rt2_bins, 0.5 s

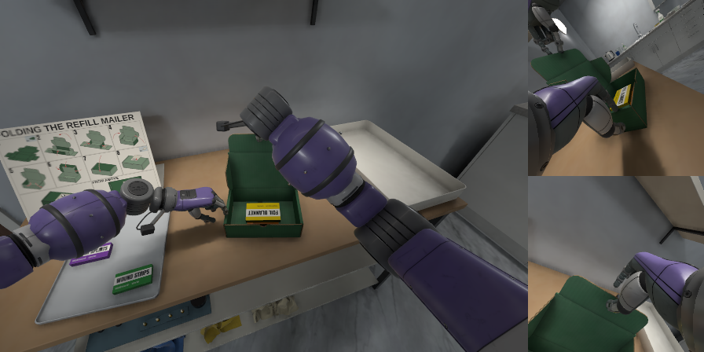R 613 13 288, 42 0 -91, 91 1 42, 17, tips 15 24 124, 15 69 126, 6 43 74, -10 40 66. L 483 137 75, 14 -38 -91, -32 86 -40, 15, tips 15 -26 124, 15 -69 126, 6 -43 74, -10 -40 66. Base. Head 0 42. Camera 100 0 580, 74 0 -67, 0 -100 0

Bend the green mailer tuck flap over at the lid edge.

0 127 128 111 128 130 128 228 128 130 128 128 125 127 128 128 128 128 128 128 128 128 128 128 128 128 254 128 128 128 128 130 127 128 128 128 128 128 128 128 128 128 128 128
